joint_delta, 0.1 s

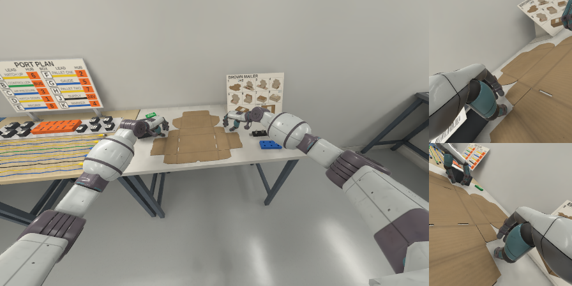R joints 72 38 -58 69 87 -33 -31, 916 -197 879, 26 22 -94, 72 61 34, 24, tips 21 36 153, 30 81 154, 6 81 154. L joints 57 30 -32 77 44 -42 -2, 920 227 878, 32 -13 -94, -88 33 -34, 24, tips 22 -36 153, 30 -80 154, 6 -80 155. Torso joints 509. Base. Head -7 45. Camera 175 -10 1482, 70 -9 -71, -12 -99 0

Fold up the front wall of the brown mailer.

R494525484541485516533504t499496501i500500500m500499500 L480516500536487499525502t501502501i500500500 B500500500
